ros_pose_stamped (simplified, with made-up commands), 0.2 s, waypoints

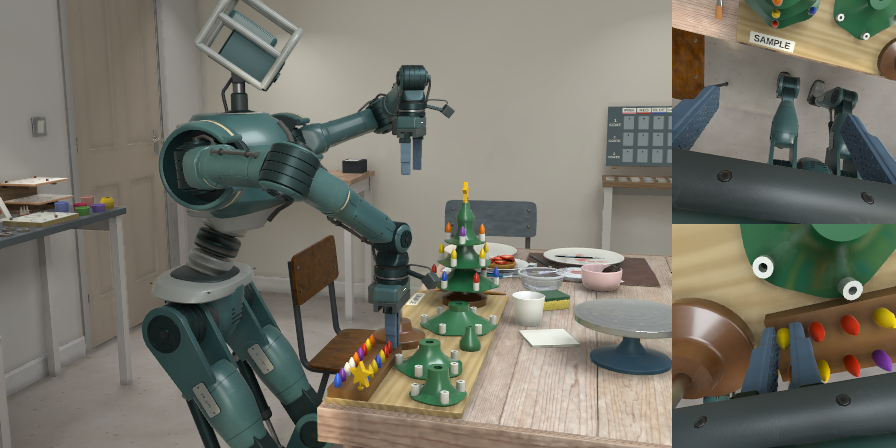R 421 -163 42, 0 0 -100, 1 -100 0, 12. L 370 219 345, 0 -1 -100, 1 -100 1, 110. Base. Camera 787 -1558 535, -32 93 -18, 95 32 -2
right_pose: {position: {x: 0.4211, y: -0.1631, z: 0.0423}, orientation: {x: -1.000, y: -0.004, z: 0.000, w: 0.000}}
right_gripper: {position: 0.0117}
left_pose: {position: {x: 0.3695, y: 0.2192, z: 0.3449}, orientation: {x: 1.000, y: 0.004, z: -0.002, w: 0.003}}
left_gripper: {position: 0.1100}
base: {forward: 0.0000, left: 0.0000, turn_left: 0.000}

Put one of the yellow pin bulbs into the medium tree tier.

right_pose: {position: {x: 0.4224, y: -0.1627, z: 0.0593}, orientation: {x: -1.000, y: -0.004, z: 0.000, w: 0.001}}
right_gripper: {position: 0.0076}
left_pose: {position: {x: 0.3693, y: 0.2191, z: 0.3451}, orientation: {x: 1.000, y: 0.004, z: -0.002, w: 0.003}}
